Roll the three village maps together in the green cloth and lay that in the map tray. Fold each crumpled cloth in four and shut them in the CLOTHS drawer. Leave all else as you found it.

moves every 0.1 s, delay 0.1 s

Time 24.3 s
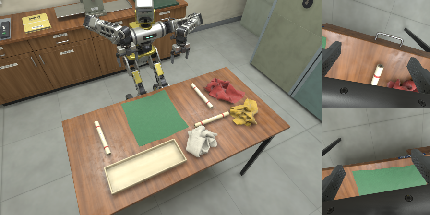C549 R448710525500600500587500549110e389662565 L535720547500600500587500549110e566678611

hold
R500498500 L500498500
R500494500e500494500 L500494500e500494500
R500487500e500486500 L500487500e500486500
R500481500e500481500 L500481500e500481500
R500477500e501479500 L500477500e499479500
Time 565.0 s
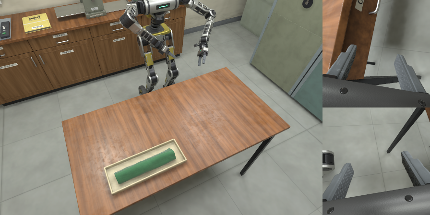C549 R526754609571570508541469414080e446662578 L587765597486557419472576558064e614712707

L498492516502500500500
L499496509
hold
hold
hold
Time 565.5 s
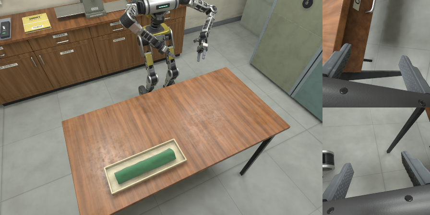C549 R526754609571570508541469414080e446662578 L586762604486559421472574560080e615707713

hold
hold
hold
hold
hold
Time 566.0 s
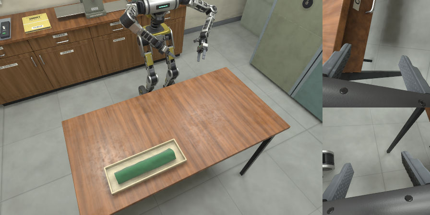C549 R526754609571570508541469414080e446662578 L586762604486559421472574560080e615707713

hold
hold
hold
hold
hold
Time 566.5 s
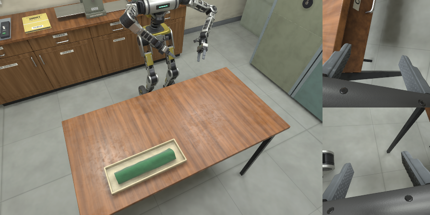C549 R526754609571570508541469414080e446662578 L586762604486559421472574560080e615707713

done
